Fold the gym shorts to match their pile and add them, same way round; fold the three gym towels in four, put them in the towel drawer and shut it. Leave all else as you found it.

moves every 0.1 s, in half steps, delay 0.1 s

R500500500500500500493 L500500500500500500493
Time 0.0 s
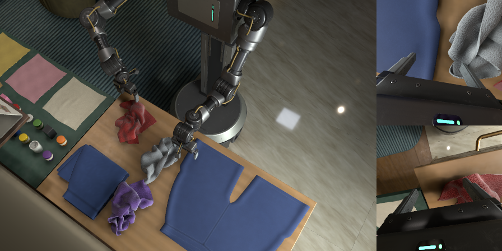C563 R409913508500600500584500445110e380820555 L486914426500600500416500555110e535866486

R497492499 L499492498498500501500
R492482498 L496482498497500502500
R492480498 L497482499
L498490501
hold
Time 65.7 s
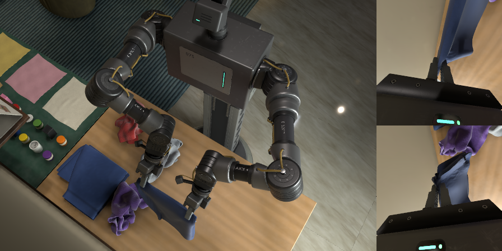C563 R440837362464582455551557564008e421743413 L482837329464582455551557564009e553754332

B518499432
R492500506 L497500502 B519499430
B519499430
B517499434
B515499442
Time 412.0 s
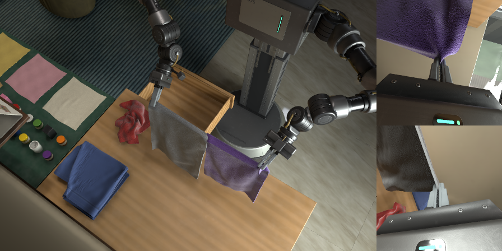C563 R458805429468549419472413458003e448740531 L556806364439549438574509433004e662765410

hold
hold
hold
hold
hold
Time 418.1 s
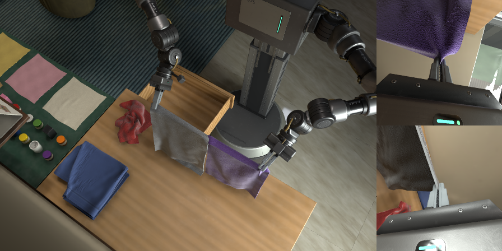C563 R459816432471554421470417454003e445747531 L558817367439554441574511433004e664770411

R516542535509500495500e486528508 L522542529509500495500
R515542533509500492500e490520506 L523544530512502493500
R515542533511498491500 L524544528514502492500
R518542534513498490500 L526542527515500493500
R517542536514498489500 L525542529515500493500
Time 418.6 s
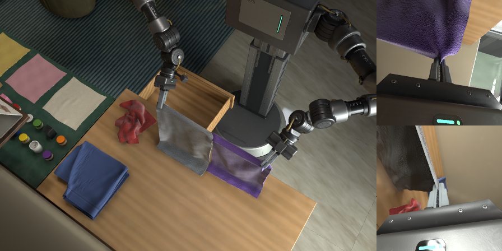C563 R464828440477563426464423447003e442752533 L564828375441563449573514433004e667773412

R517540536514498489500 L524540532514502492500
R517542536514498489500 L526540531515502491500
R517542536514498489500 L526542531515502491500
R516540535513498490500 L525542529514502492500
R517540536513498490500 L524542532515502493500e508502502
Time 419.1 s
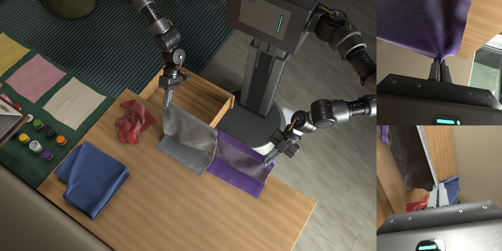C563 R469837447484572432459432439003e441755534 L569838383444572458573518434004e669775412

R518542538514498489500 L526540531516500492500
R517540536514498489500 L526540531515502491500
R517542536514498489500 L524542532515502491500
R517542536514498489500 L524542532516502492500
R517542536516498488500 L526542531518500491500
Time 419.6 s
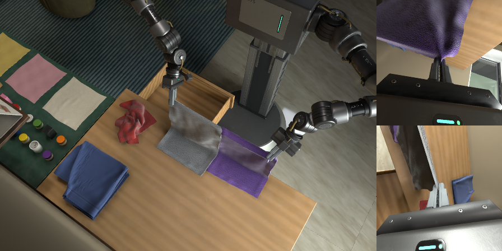C563 R475848456493580440455444431003e439760535 L574848391448580469573523435004e670776413

R517540536517500485500e498512501 L526542531520502490500
R518540538517500485500e498512501 L526540531520502490500
R520540537517498485500e498512501 L526540531518502491500
R517540536517498485500e494520506 L526540531518500491500
R517540536517498485500 L526542531520502490500
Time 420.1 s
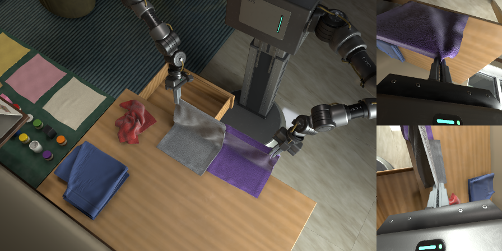C563 R480858464504587451450460424003e439764535 L579859399453587484573528438004e671779413

R517540536517498485500e492532510 L524542532520502490500
R516540535515498486500e491540512 L524542532520502490500
R515538533515500486500e493536511 L525538529518502491500e495504499
R514532531514500489500e496524505 L523532526515502491500e493502497
R511524526511500491500 L519524519512500493500
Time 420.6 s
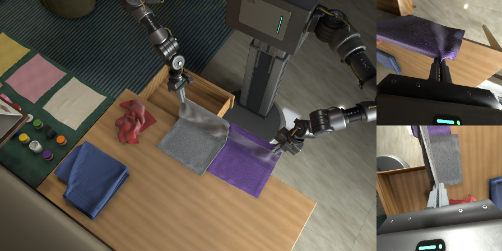C563 R485868472516592463446476419003e437772536 L585869407459591500574533442004e670781413

R507520519508498493500 L514520515509500495500
R502512511505500497500 L510512508
hold
R496500505
hold
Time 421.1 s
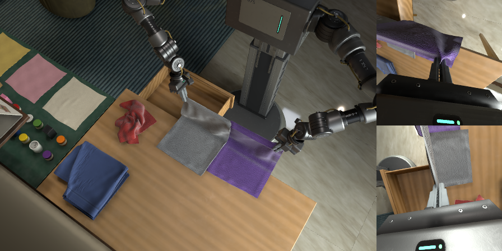C563 R487871475520592467446482418003e437774537 L586872410461592505575534444004e669782412

hold
hold
hold
hold
hold
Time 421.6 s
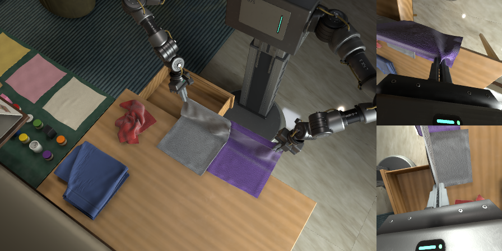C563 R487871475520592467446482418003e437774537 L586872410461592505575535444004e669782412

hold
hold
hold
hold
hold
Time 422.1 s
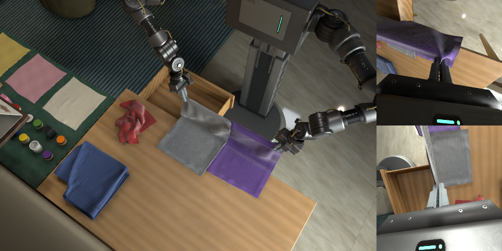C563 R487871475520592467446482418003e437774537 L586872410461592505575535444004e669782412

L505498497
R493492497499500503500 L500492493497500499500
R488484491496500505500 L496484486494500501500
R482472483494500509500 L492472479488500503500
R479464477490502511500 L488464472483498503500
R475456471488502514500 L484458465481498504500
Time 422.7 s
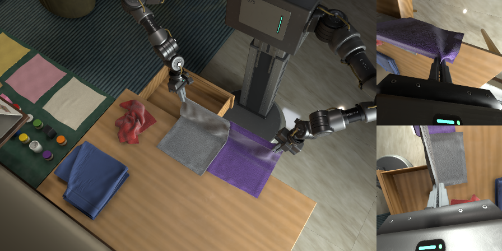C563 R485866471515591462447475419003e437771537 L584867406459591498575532442004e670781413

R473452467484502517500 L482452462480498505500
R472450465484502517500 L481450460478498506500
R472452465484504517500 L481450460478498506500
R470450462485504518500 L478450460478500506500
R470450462485502518500 L478450460477500505500
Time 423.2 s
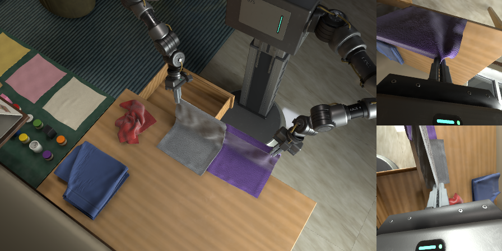C563 R478854462502587450450458424003e438764536 L578854397453586482573527438004e670777412

R470450462484502517500e507468496 L480450459477498505500
R471452464484502517500 L480450459478498506500
R470450462483502515500 L478450460479498508500
R471450464483504515500 L478452460479496508500e491482496
R471448464483504515500 L477448458479496508500
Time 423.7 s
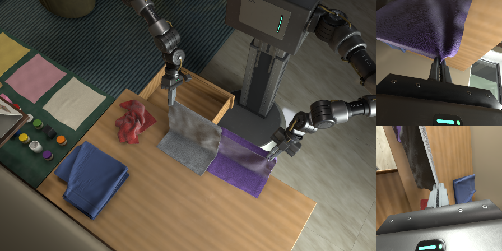C563 R472841452490579439455442432003e440758535 L571842387448578466573521435004e668773412

R471448464483504515500 L477448458481496507500
R470448462483504515500 L477450458481498507500
R471448459483502515500 L479450457478498506500
R471450459483502515500 L479450457479496508500
R470452462483504515500 L477452458479496508500
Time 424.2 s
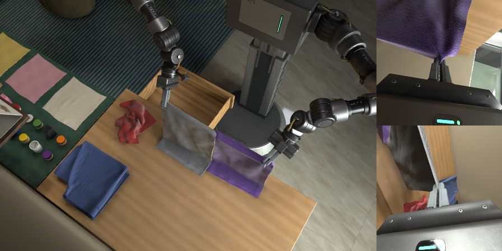C563 R465829441480568429462428442003e441754534 L565829377443568453573515433004e666770411

R469454460483504515500e508486493 L476456456481496507500
R468456459485504514500 L475458455481496507500
R467458457488502512500 L475458455483498506500
R470462458491502508500 L475462455486498504500
R469464456491502508500 L474464453490498503500
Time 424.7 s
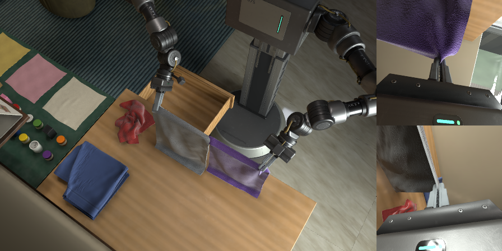C563 R457817429472556422469418452003e443752532 L557818365440556443573511433004e662770410

R467468457491502508500 L473468451490498503500e473486493
R467472457492502507500 L472470454490498503500e474486495
R470474462493502504500 L477474458492498502500e475496494
R475480471493502504500 L482482466494498501500e478500495
R483486480 L490488476494498501500
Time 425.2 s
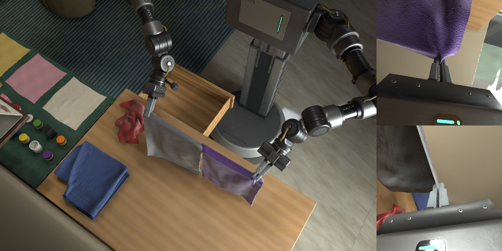C563 R451812420469551420472415456003e445752528 L550812355439551440573510433004e655768408

R489492490 L496490486
hold
hold
hold
hold
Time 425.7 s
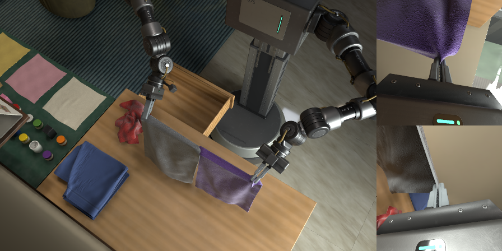C563 R450811418469551420472414457003e445752528 L549811354438550439573509433004e654768408

hold
hold
hold
hold
hold
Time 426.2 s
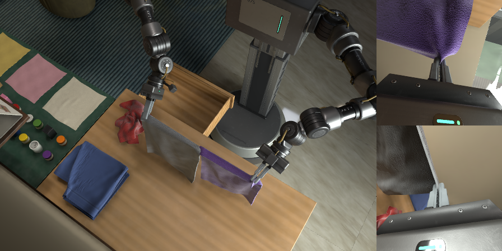C563 R450811418469551420472414457003e445752528 L549811354438550439573509433004e654768408

hold
hold
hold
hold
hold
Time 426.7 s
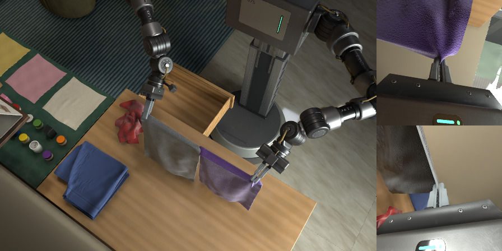C563 R450811418469551420472414457003e445752528 L549811353438550439574509433004e654768408

hold
hold
hold
hold
hold
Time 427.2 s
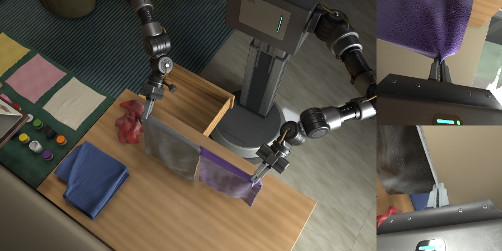C563 R450811418469551420472414457003e445752528 L549811354438550439574509433004e654768408

hold
hold
hold
hold
hold
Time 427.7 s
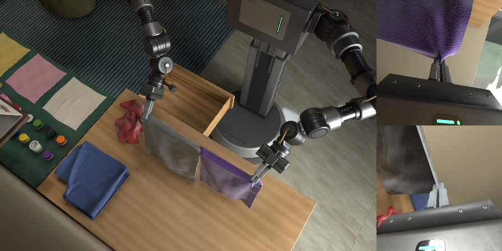C563 R450811418469551420472414457003e445752528 L549811354438550439574509433004e654768408

hold
hold
hold
hold
hold
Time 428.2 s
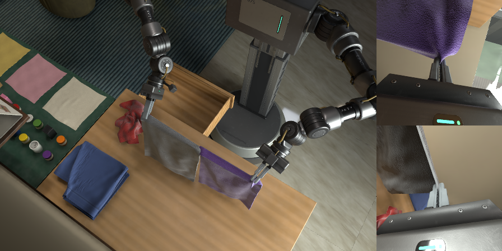C563 R450811418469551420472414457003e445752528 L549811354438550439574509433004e654768408

hold
hold
hold
hold
hold
